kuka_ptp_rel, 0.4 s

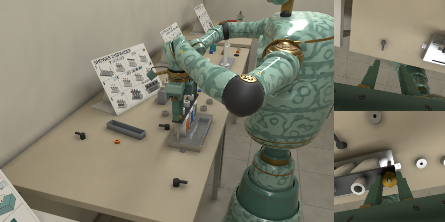R joints 84 39 -93 116 -134 102 46, 399 -143 145, 1 0 -100, -1 -100 0, 27. L joints 99 78 -85 128 136 -118 -89, 350 339 270, 0 0 -100, 1 -100 0, 39. Torso joints 378. Base. Camera 124 1206 730, 26 -86 -45, -96 -29 0

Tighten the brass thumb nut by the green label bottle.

R: PTP_REL {A1 -6.57, A2 0.18, A3 7.68, A4 0.34, A5 -6.62, A6 6.92, A7 40.62}
R: GRIP(0.1)
L: PTP_REL {A1 0.03, A2 -0.07, A3 -0.01, A4 0.02, A5 0.03, A6 -0.03, A7 0.11}
